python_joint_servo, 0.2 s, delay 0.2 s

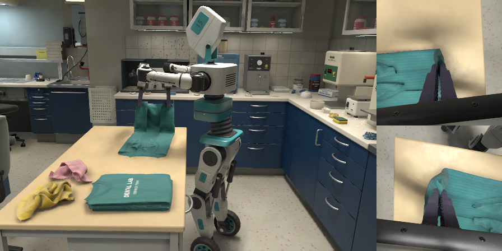R joints 90 15 -81 103 -88 99 -121, 383 -8 1011, 0 0 -100, -48 88 0, 6. L joints 95 16 -89 73 86 -93 85, 565 83 1010, 13 7 -99, 48 -88 0, 6. Torso joints 395. Base. Camera -727 1805 1442, 45 -85 -26, -88 -47 2
right.servo_j([1.570, 0.261, -1.412, 1.796, -1.532, 1.731, -2.105])
right.gripper.move(0.006)
left.servo_j([1.658, 0.277, -1.556, 1.269, 1.497, -1.619, 1.487])
left.gripper.move(0.006)
torso.move(0.395)
base.move(0.000, 0.000, 0.000)

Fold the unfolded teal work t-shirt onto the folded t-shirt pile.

right.servo_j([1.601, 0.099, -1.399, 1.739, -1.506, 1.740, -1.995])
right.gripper.move(0.007)
left.servo_j([1.690, 0.464, -1.551, 1.481, 1.531, -1.648, 1.512])
left.gripper.move(0.007)
torso.move(0.396)
